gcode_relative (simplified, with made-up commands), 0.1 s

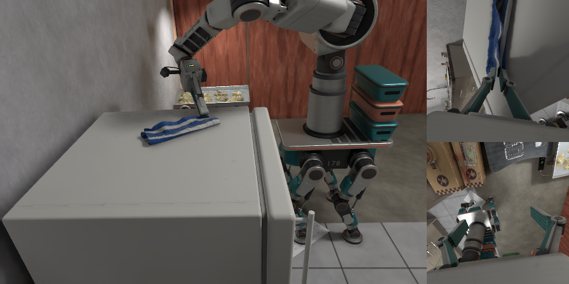R 467 -300 1048, -15 0 -99, 0 -100 0, 144. L 551 470 874, -30 77 -57, 20 -53 -82, 11. Camera 442 1355 1238, 8 -88 -47, -100 -6 -7

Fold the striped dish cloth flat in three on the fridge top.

T1 G91 G1 X0.0 Y0.0 Z0.0 A0.0 B0.0 C0.0 S144.0
T2 G91 G1 X1.4 Y-3.2 Z9.9 A0.0 B0.0 C0.0 S26.4
